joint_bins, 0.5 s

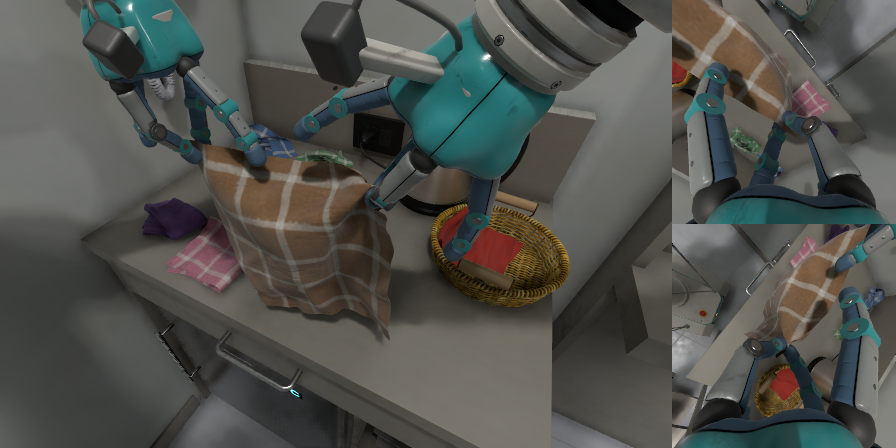R joints 70 32 -76 118 55 -65 118, 367 28 384, 23 45 -86, 95 -28 10, 0, tips 0 -6 123, 75 0 122, 0 8 123, -75 0 122. L joints 42 48 -38 116 68 -100 46, 412 217 378, 7 -14 -99, -96 24 -10, 0, tips 0 7 125, 76 0 121, 0 -4 127, -75 0 122. Torso joints 559. Base. Head 13 41. Camera 158 19 531, 73 16 -66, 22 -98 0

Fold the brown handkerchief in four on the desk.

125 125 127 126 125 127 134 0 128 128 128 128 128 128 128 128 128 128 128 128 134 130 121 127 129 126 129 0 128 128 128 128 128 128 128 128 128 128 128 128 128 128 128 128 128 128
